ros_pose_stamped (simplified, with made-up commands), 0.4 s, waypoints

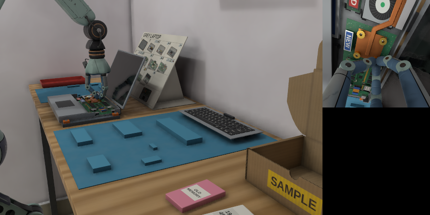R 400 13 41, -1 -1 -100, 98 -21 0, 0, tips 0 -8 145, 8 4 145, -7 4 144. Base. Camera 100 -1183 345, 41 87 -28, 90 -43 -2
pose: {position: {x: 0.3999, y: 0.0131, z: 0.0410}, orientation: {x: 0.778, y: 0.628, z: -0.004, w: 0.000}}
gripper: {position: 0.0003}
thumb: {thumb_x: 0.0000, thumb_y: -0.0082, thumb_z: 0.1447}
index: {index_x: 0.0077, index_y: 0.0037, index_z: 0.1449}
middle: {middle_x: -0.0067, middle_y: 0.0038, middle_z: 0.1445}
base: {forward: 0.0000, left: 0.0000, turn_left: 0.000}

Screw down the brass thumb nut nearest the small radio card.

pose: {position: {x: 0.3993, y: 0.0137, z: 0.0380}, orientation: {x: 0.975, y: 0.222, z: -0.005, w: 0.001}}
gripper: {position: 0.0009}
thumb: {thumb_x: 0.0000, thumb_y: 0.0038, thumb_z: 0.1377}
index: {index_x: -0.0093, index_y: -0.0053, index_z: 0.1329}
middle: {middle_x: 0.0093, middle_y: -0.0052, middle_z: 0.1335}
base: {forward: 0.0001, left: -0.0001, turn_left: 0.000}
